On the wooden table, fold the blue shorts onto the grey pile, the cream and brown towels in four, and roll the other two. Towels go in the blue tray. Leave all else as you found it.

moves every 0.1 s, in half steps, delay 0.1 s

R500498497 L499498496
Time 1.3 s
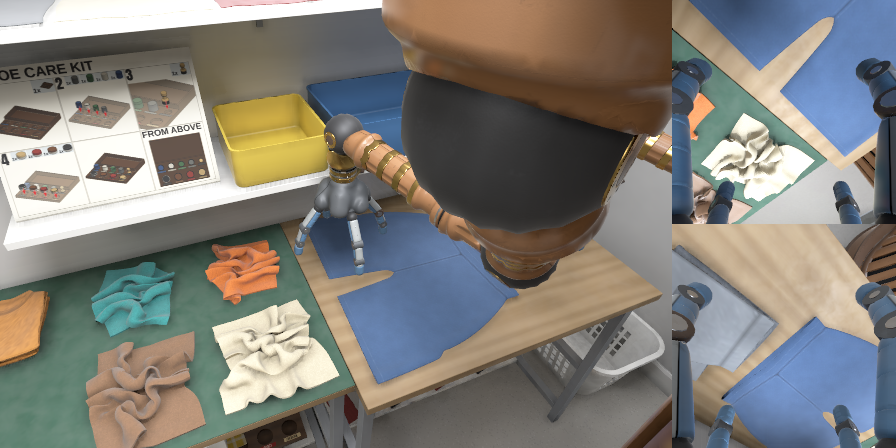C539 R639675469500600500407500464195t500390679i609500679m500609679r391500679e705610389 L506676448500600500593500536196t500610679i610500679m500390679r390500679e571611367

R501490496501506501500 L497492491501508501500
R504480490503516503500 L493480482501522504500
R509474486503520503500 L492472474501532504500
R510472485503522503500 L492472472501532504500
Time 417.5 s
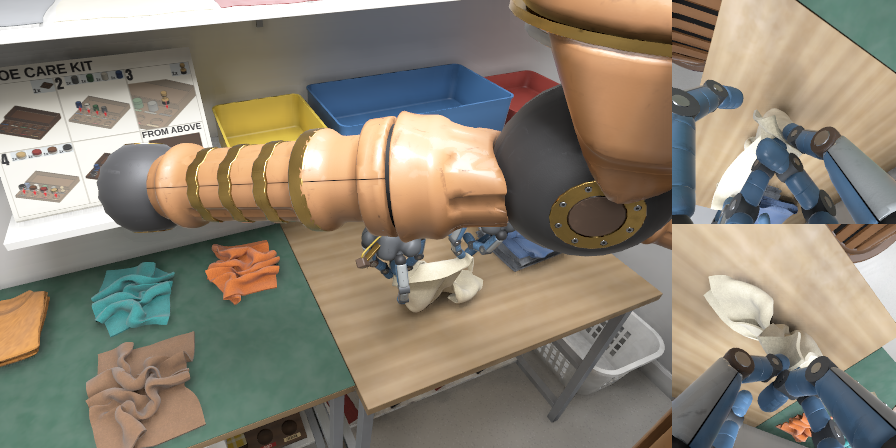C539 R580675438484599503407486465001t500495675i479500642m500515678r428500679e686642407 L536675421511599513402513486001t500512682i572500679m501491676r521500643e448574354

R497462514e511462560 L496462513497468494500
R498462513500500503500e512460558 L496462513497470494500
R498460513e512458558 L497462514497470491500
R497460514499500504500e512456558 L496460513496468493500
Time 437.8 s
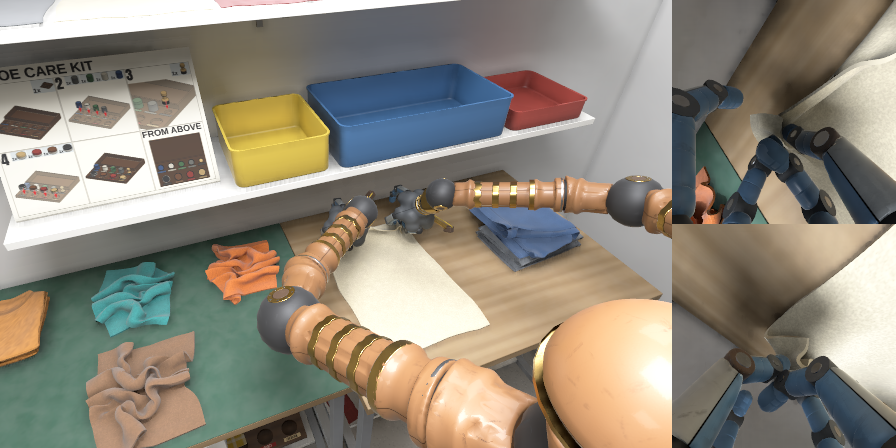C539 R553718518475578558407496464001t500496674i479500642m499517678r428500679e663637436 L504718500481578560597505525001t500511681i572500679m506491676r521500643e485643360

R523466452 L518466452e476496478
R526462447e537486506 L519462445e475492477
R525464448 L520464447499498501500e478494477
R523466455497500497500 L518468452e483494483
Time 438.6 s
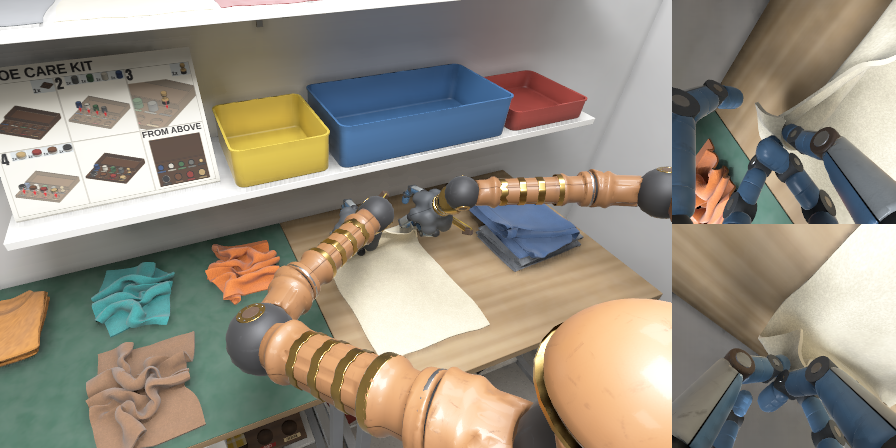C539 R560705500475579556407496465001t500496674i479500642m499517678r428500679e679632438 L512705481481578560597505525001t500511681i572500679m506491676r521500643e475641348

R522466459494500497500 L515466458
R522466459494500497500 L516468456497500500500e486486489
R522468456493500496500 L516468454e485484487
R525468448490500496500 L518470446e486492483
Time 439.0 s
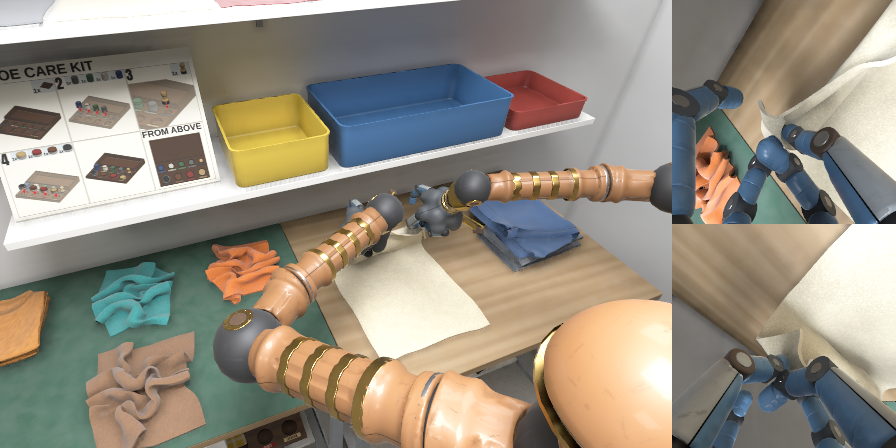C539 R564698490476582553407496464001t500496674i479500642m499517678r428500679e684629438 L516698472481579558597505525001t500511681i572500679m506491676r521500643e471639344

R526470441490500496500 L519472439e486498477
R528470440490502496500 L521472438e486498477
R528472437489502494500 L521472438e486500477
R528472437489500494500 L521474438500498503500e493518476
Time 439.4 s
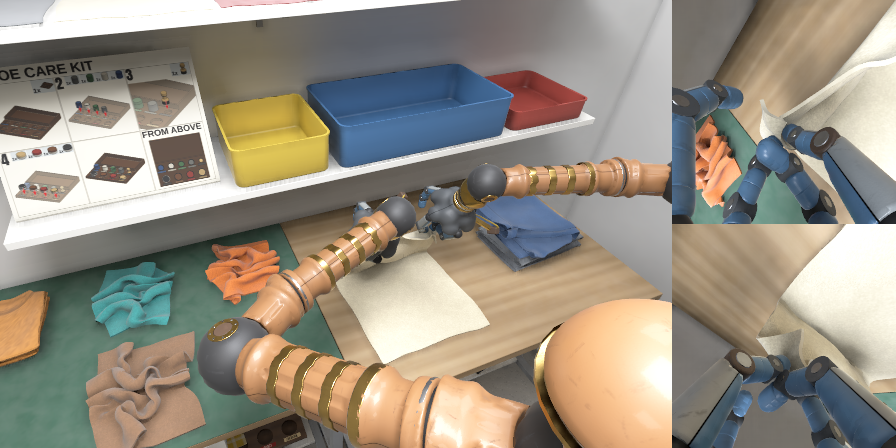C539 R569692478478585547407496465001t500496674i479500642m499517679r428500679e689626438 L520692460482579558597505524001t500511681i572500679m506491676r521500643e467638338

R529476441489500494500 L521480441501498501500e503542472
R529490444492500494500 L520492444501498501500e506544472
R526502444492500494500 L518502444e512556469
R526506444490500496500m501486492 L518506444503498503500e515558466
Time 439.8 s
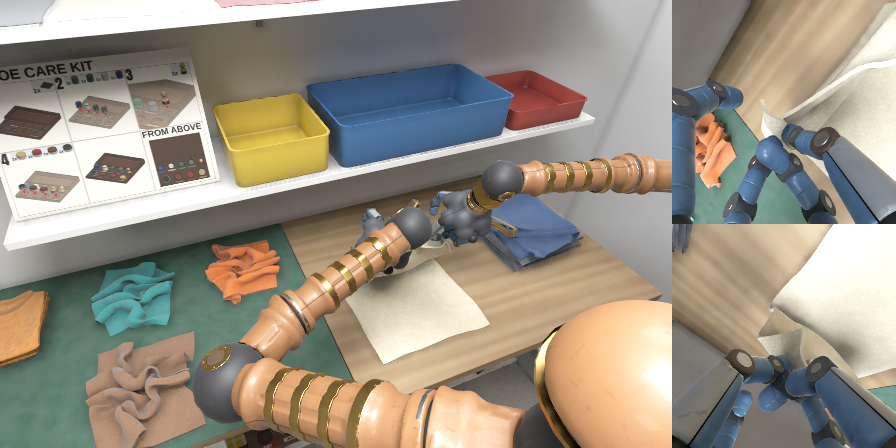C539 R575688464481589541407496465001t500497674i479500642m499517679r428500679e693624438 L525688447481578559597504525001t500511681i572500679m506491676r521500643e466645331

R528506445493500496500 L519508445
R528506445493500496500 L519506445e513544470
R525512445493500496500 L518512446503498503500e522558465
R523526452493500496500e507512496 L515526452e519550462
